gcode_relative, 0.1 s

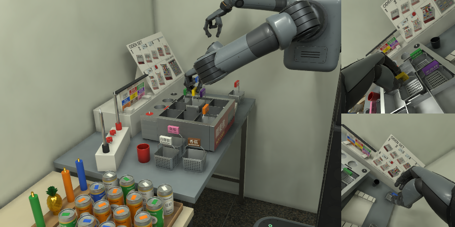R 544 -388 414, 0 -1 -100, 100 0 0, 27, tips 17 25 124, 25 68 124, 6 68 125, -13 40 66. L 529 -66 222, 4 -2 -100, -100 0 -4, 8, tips 17 -33 123, 24 -57 125, 6 -57 125, -14 -43 57. Base. Camera 3 1278 741, 40 -82 -40, -91 -42 -5

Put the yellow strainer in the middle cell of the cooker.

T1 G91 G1 X0.0 Y0.0 Z0.0 A0.0 B0.0 C0.0 S27.2
T2 G91 G1 X-0.4 Y-0.2 Z-10.6 A0.0 B0.0 C0.0 S0.0
